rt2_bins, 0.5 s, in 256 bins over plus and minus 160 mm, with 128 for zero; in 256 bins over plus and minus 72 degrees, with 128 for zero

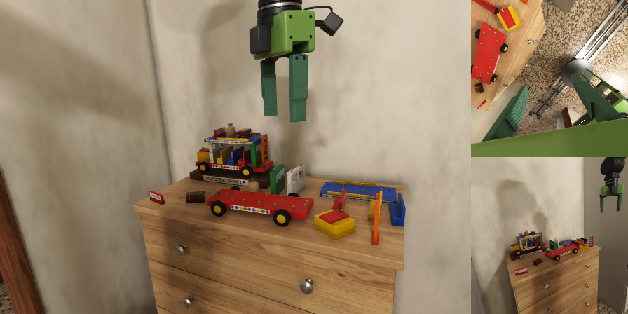R 588 -74 329, -1 0 -100, -66 -75 0, 80. Base. Camera 148 -239 391, 83 49 -27, 49 -87 -8

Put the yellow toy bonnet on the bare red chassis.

0 217 115 98 128 128 75 59 128 128 128
